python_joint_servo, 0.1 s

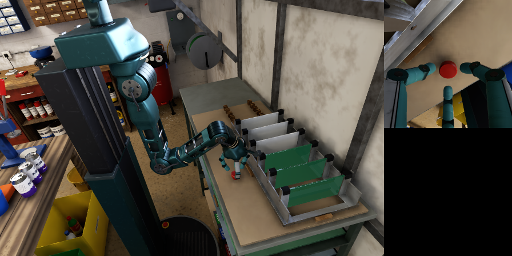R joints 6 -4 132 23 -94 151, 376 14 60, 0 0 -100, -84 -54 1, 51, tips 0 -34 152, 29 17 153, -29 17 152. Torso joints 708. Base. Camera 307 -666 766, -10 82 -57, 99 3 -14
arm.servo_j([0.097, -0.074, 2.302, 0.406, -1.643, 2.628])
arm.gripper.move(0.051)
arm.move_thumb(0.000, -0.034, 0.152)
arm.move_index(0.029, 0.017, 0.153)
arm.move_middle(-0.029, 0.017, 0.152)
torso.move(0.708)
base.move(0.000, 0.000, 0.000)

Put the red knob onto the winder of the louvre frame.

arm.servo_j([0.099, -0.090, 2.271, 0.406, -1.603, 2.611])
arm.move_index(0.030, 0.017, 0.152)
arm.move_middle(-0.029, 0.016, 0.153)
